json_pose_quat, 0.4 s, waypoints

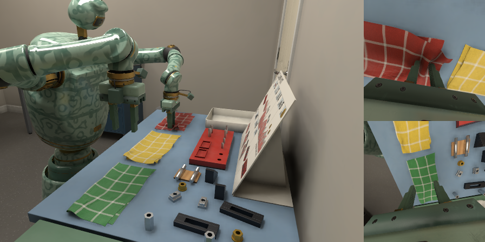R 516 -365 169, 0 1 -100, 100 1 0, 46. L 507 57 14, 1 -1 -100, 0 -100 1, 26. Base. Camera 844 -935 430, -26 90 -36, 96 28 2
{"right": {"position": [0.516, -0.365, 0.169], "rotation": [0.003, -0.704, -0.710, -0.003], "gripper": 0.046}, "left": {"position": [0.507, 0.057, 0.014], "rotation": [0.004, 1.000, -0.001, 0.004], "gripper": 0.026}, "base": [0.000, 0.000, 0.000]}

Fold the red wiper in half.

{"left": {"position": [0.507, 0.059, 0.012], "rotation": [0.003, 1.000, -0.001, 0.003], "gripper": 0.036}}
